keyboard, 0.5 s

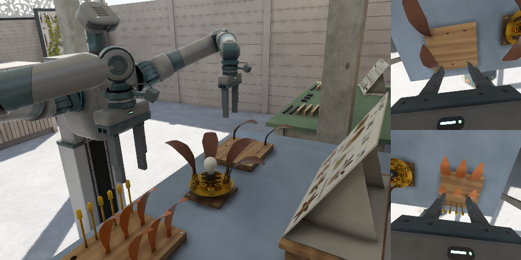R -173 331 638, 0 100 0, -55 0 -84, 62. L 132 376 1226, -1 100 -1, -56 -1 -83, 73. Base. Camera 578, -2 34 94, 100 5 0

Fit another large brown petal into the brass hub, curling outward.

R> w1 L> d47 f59 w63
